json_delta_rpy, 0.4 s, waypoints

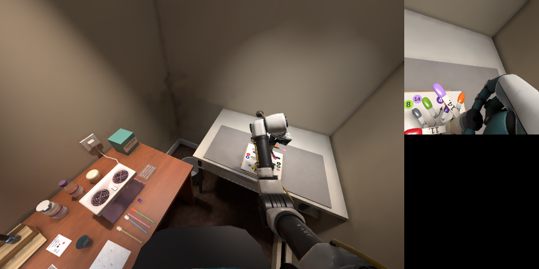R 533 -390 969, 0 1 -100, 43 -90 -1, 12, tips 17 28 107, 18 65 107, 7 45 63, -10 43 56, -22 42 51. Base. Camera 77 -5 1516, 70 -1 -72, -2 -100 0

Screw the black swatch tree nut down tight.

{"arm": {"position": {"x": -0.1, "y": 1.9, "z": 1.0}, "rotation": {"roll": -0.7, "pitch": 0.4, "yaw": -44.7}, "grip": 0.00, "thumb": {"thumb_x": 1.5, "thumb_y": 6.0, "thumb_z": -2.1}, "index": {"index_x": 0.9, "index_y": -6.4, "index_z": -2.6}, "middle": {"middle_x": 0.0, "middle_y": 0.0, "middle_z": -0.1}, "ring": {"ring_x": -0.1, "ring_y": 0.2, "ring_z": -0.1}, "little": {"little_x": 0.3, "little_y": 0.0, "little_z": -0.1}}}
